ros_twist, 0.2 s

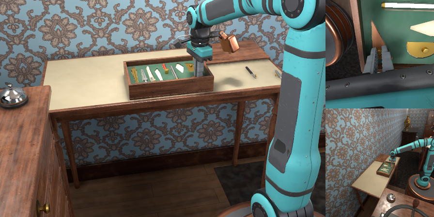R 605 -80 57, 0 0 -100, 100 -9 0, 11. Camera -411 651 688, 74 -42 -53, -50 -87 -2

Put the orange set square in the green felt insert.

twist: {linear: {x: 0.000, y: -0.002, z: -0.001}, angular: {x: 0.00, y: 0.00, z: 0.00}}
gripper: {position: 0.026}
